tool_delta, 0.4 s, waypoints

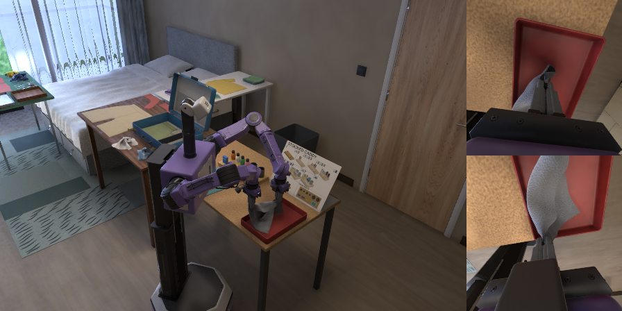R 107 1244 1568, 0 100 0, 65 0 -76, 4. L 264 1261 1640, 0 100 0, 65 0 -76, 6. Base. Camera 2207, 0 51 86, 100 -1 0

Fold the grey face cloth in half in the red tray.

R506485530500500500497 L502506506500500500499 B500500500
